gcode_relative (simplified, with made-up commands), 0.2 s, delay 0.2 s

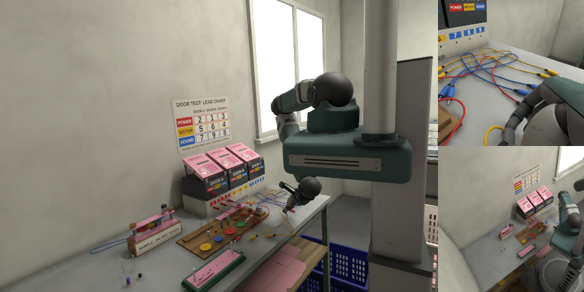R 287 -195 34, 56 7 -82, 8 -100 -4, 0, tips 19 38 106, 19 51 108, 7 44 65. Camera -76 733 527, 58 -79 -18, -81 -57 -10

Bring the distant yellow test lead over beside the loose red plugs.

G91 G1 X-1.3 Y-5.4 Z-5.5 A-0.8 B0.2 C-0.3 S0.0
M100 (thumb) -0.2 -1.4 0.6
M100 (middle) 0.0 0.0 1.6
